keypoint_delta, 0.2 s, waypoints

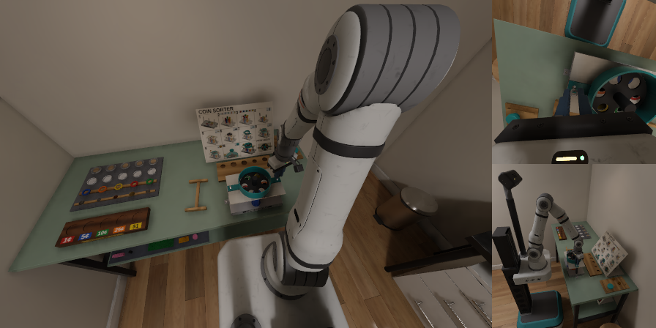R 144 588 423, 0 100 0, -86 0 -51, 14. Base. Camera 748, 0 77 64, 100 0 0

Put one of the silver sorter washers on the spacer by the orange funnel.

R501504501494500498502500502 B500500500
